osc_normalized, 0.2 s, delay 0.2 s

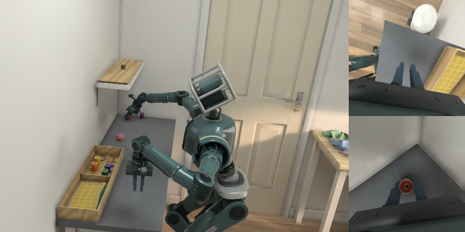R 522 -700 808, 50 -28 -82, -49 -87 0, 31. L 369 366 914, 0 1 -100, 100 1 0, 17. Base. Camera 314 1636 1752, -5 -93 -36, -100 2 9

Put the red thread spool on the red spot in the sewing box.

[0.000, 0.003, 0.101, 0.000, 0.000, 0.000, 1.00, 0.000, 0.000, 0.000, 0.000, 0.000, 0.000, 0.69, 0.000, 0.000, 0.000]
